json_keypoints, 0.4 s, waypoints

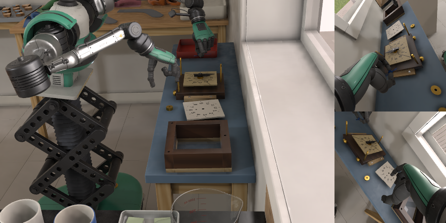R 421 -242 994, 1 0 -100, 91 41 1, 47, tips 15 4 123, 15 89 124, 7 44 74, -10 40 66, -21 39 59. L 536 105 945, 1 -1 -100, -31 95 -1, 2, tips 18 -34 106, 19 -56 108, 6 -45 63, -10 -43 56, -22 -41 51. Base. Camera 555 -1508 1552, -9 88 -47, 100 7 -7
{"right": {"points": [419.6, -242.3, 1113.7, 389.8, -256.1, 993.5, 451.2, -228.6, 993.9], "thumb": [14.7, 4.0, 123.5], "index": [14.7, 88.9, 123.9], "middle": [6.6, 43.6, 73.7], "ring": [-9.6, 40.2, 65.6], "little": [-21.4, 39.1, 59.3]}, "left": {"points": [535.9, 106.2, 1065.1, 533.1, 115.7, 945.1, 539.9, 95.3, 945.2], "thumb": [17.9, -34.1, 106.2], "index": [18.5, -56.1, 108.1], "middle": [6.4, -45.1, 62.9], "ring": [-10.1, -43.1, 55.9], "little": [-21.8, -41.5, 51.3]}, "base": [0.0, 0.0, 0.000]}

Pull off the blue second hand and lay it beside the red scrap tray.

{"right": {"points": [418.8, -242.9, 1113.8, 389.1, -256.7, 993.6, 450.0, -229.4, 994.0], "thumb": [14.8, 3.9, 123.4], "index": [14.7, 89.0, 123.9], "middle": [6.6, 44.4, 73.0], "ring": [-9.7, 40.6, 65.2], "little": [-21.2, 39.1, 59.0]}, "left": {"points": [539.3, 206.2, 1025.1, 533.7, 214.2, 905.1, 544.9, 197.7, 905.2], "thumb": [17.5, -38.1, 104.3], "index": [19.5, -51.2, 105.1], "middle": [6.4, -44.3, 62.6], "ring": [-10.2, -43.4, 55.6], "little": [-21.1, -40.6, 52.1]}, "base": [0.0, -0.8, 0.000]}
